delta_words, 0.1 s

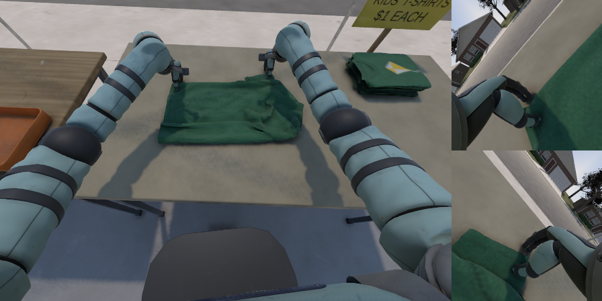R 178 439 586, 0 100 0, -2 0 100, 37, tips 13 14 105, 18 64 105, 3 64 105. L -167 440 514, 0 100 0, -3 0 -100, 37, tips 13 -14 104, 18 -64 105, 3 -64 105. Base. Head -6 49. Camera 453, 2 89 46, 100 -2 0

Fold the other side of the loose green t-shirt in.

R down 2 close 1t500500500i500500500m500500500 L right 0 tipaway 0 open 1t500501500i500500500m500499500 B500500500 E499500
